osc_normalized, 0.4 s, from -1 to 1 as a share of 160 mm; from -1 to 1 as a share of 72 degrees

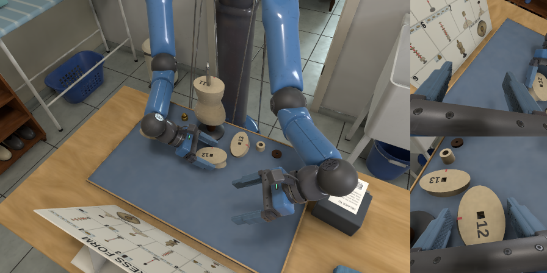R 452 184 35, -30 72 -62, 93 38 -1, 88. L 640 362 197, 35 -76 -55, -91 -42 0, 82. Base. Camera 929 463 821, -53 -33 -78, -48 88 -5

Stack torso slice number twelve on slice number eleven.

[0.001, 0.001, -0.003, 0.000, 0.000, 0.000, -0.47, 0.000, 0.000, 0.000, 0.000, 0.000, 0.000, -0.75, 0.000, 0.000, 0.000]
